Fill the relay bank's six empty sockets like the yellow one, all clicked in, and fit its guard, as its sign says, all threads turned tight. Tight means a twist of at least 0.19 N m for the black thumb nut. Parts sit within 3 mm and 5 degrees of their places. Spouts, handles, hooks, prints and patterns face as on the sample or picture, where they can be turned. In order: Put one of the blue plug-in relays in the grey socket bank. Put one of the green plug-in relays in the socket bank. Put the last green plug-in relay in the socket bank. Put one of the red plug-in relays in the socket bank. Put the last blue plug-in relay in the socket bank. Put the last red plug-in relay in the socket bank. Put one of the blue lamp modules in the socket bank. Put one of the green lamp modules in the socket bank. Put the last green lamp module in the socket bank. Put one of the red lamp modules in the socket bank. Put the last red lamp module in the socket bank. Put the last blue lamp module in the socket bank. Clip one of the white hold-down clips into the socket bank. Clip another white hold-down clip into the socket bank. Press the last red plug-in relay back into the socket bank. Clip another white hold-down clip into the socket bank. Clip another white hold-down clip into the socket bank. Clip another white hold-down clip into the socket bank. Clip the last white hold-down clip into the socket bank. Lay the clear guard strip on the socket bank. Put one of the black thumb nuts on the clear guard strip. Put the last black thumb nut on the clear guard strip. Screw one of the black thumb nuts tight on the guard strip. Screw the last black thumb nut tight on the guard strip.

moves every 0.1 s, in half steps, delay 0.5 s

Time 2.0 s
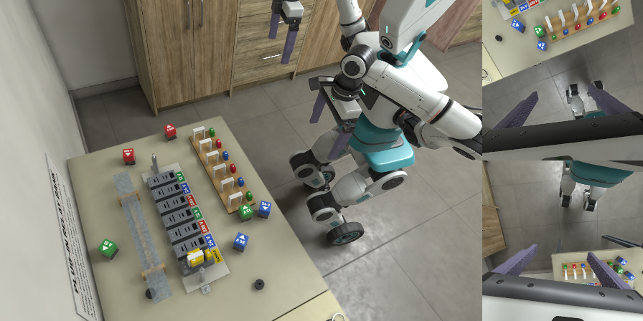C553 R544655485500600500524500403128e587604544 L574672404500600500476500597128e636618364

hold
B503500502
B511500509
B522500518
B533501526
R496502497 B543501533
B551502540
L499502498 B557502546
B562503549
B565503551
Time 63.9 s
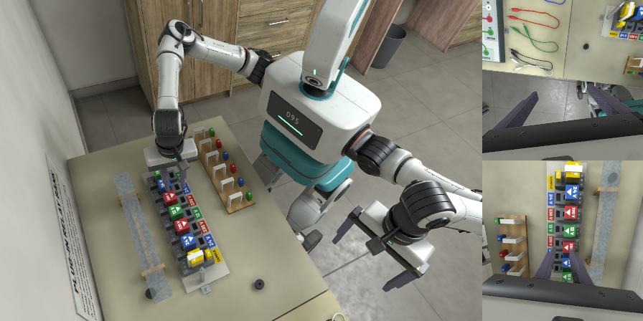C553 R476705384500600500401500486035e467629458 L582673314500600500433500575128e647640327

R601548545501588497500
R586554537501570497500
R564556528502548499500
R535542516500524500500
R512526505
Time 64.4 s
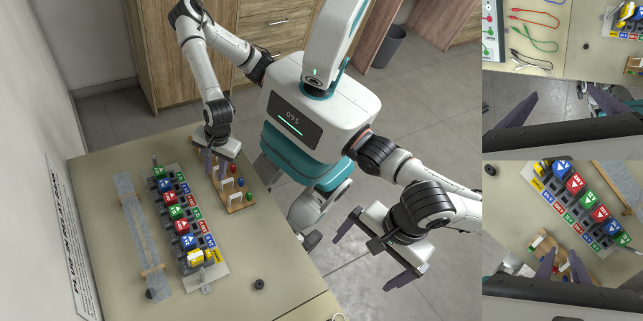C553 R503712396499600500419500559035e477616460 L582673314500600500433500575128e647640327

hold
R500504500501500497500
hold
hold
hold
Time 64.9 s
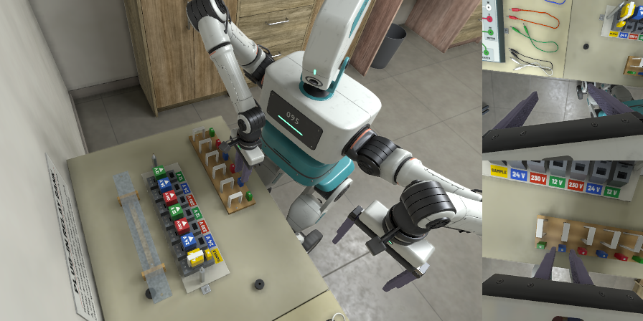C553 R520725404499600500455500589035e487611452 L582673314500600500433500575128e647640327

R501520497
R499540498
R498540501
R501528502
R501516502
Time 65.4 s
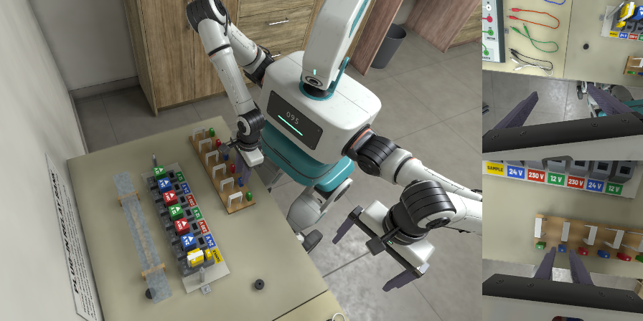C553 R520726404500600500455500589035e486611452 L582673314500600500433500575128e647640327

hold
hold
R500498500500500500476
hold
hold
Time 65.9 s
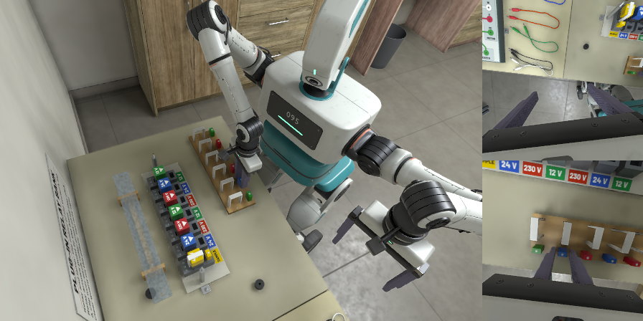C553 R520734404500600500455500589035e487614446 L582673314500600500433500575128e647640327

hold
hold
hold
hold
hold
R499486498
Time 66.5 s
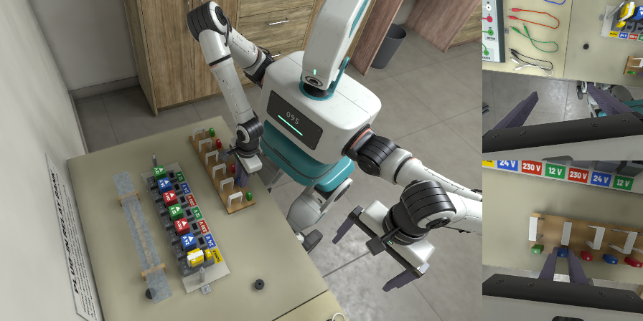C553 R520734404500600500455500589021e487614446 L582673314500600500433500575128e647640327

R499466498
R498440496
R495418491
R487404475
R476404458
R464424433
R453452412
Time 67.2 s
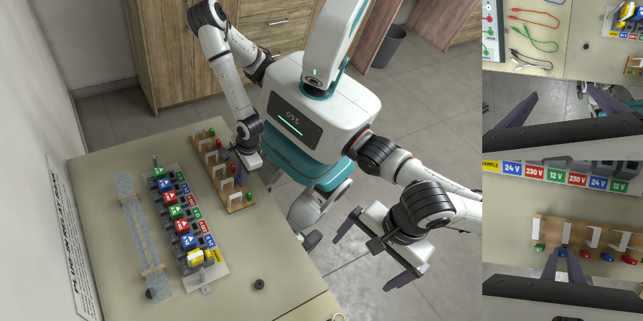C553 R520726403500600500455500589021e486612451 L582673314500600500433500575128e647640327

R447486401
R443510397
R443526397e507544425
R443536397e509550421
R446544398
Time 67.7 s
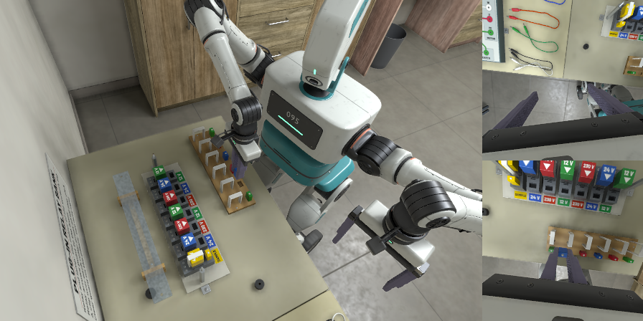C553 R511704386501600501455500589021e484612454 L582673314500600500433500575128e647640327

R448550403
R457556419
R466556439
R480544465
R492528488
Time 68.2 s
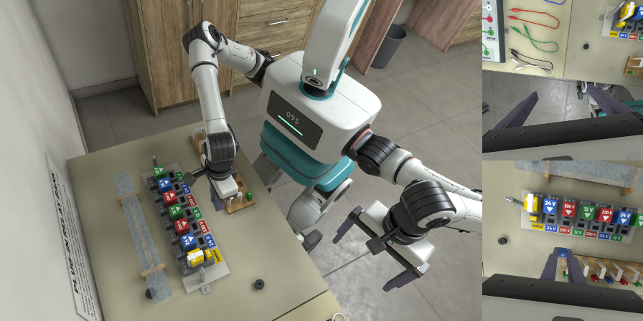C553 R497711361501600501455499589021e485626432 L582673314500600500433500575128e647640327

R499512498
R500504500498500501500
hold
hold
hold
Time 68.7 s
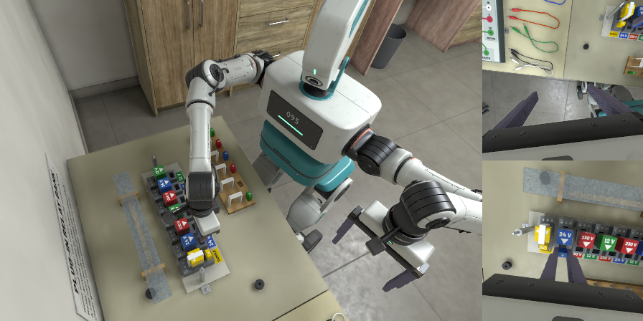C553 R490722348501600501455500589021e488640421 L582673314500600500433500575128e647640327

R499506498
R499512498
R499516498
R500516500
R500516500
R500518500
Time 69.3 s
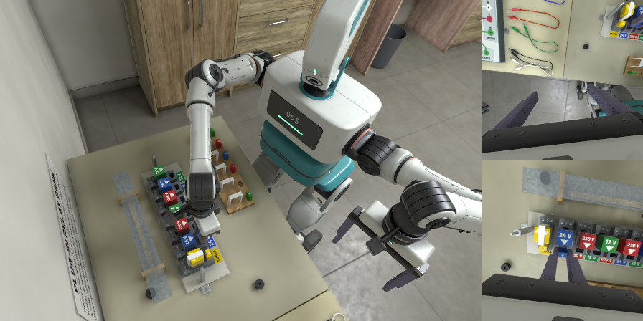C553 R490723348500600500455500589021e487640421 L582673314500600500433500575128e647640327

R499522498
R499524498
R499526498e492520497
R499530498e488524499
R499532498
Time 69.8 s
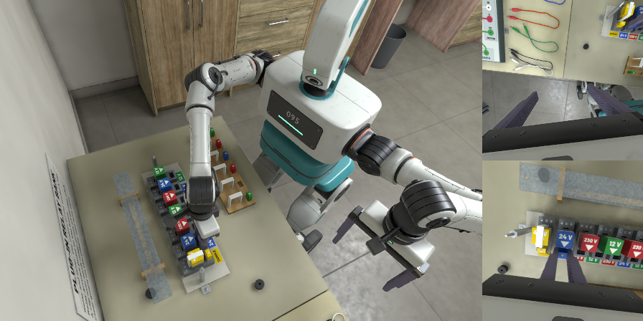C553 R490727348500600500455500589021e487642420 L582673314500600500433500575128e647640327

hold
hold
R499514498
R499500498500500500510
R499496498
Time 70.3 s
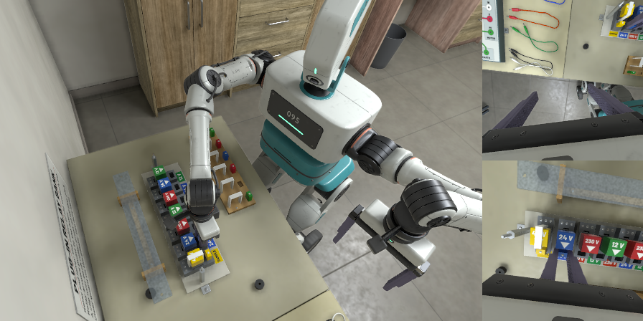C553 R490729348500600500455500589021e486644420 L582673314500600500433500575128e647640327

hold
hold
hold
hold
R501472502
R505444506500500500505
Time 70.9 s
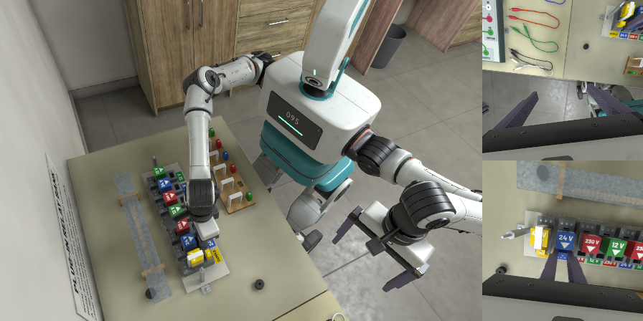C553 R490728347500600500455500589031e486644420 L582673314500600500433500575128e647640327

R525436528
R548442554
R569452577
R580466592
R586478598
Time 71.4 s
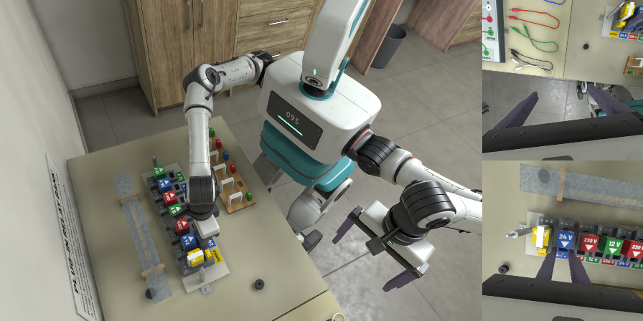C553 R490722348500600500455500589031e486640422 L582673314500600500433500575128e647640327

R587488600
R587506597e515454542
R580530592
R559558568
R536574540
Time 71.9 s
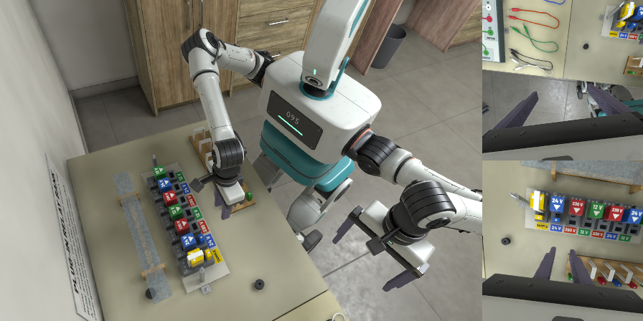C553 R508711369500600499455501589036e484622437 L582673314500600500433500575128e647640327

R518562518
R505536506
R501514502
hold
hold
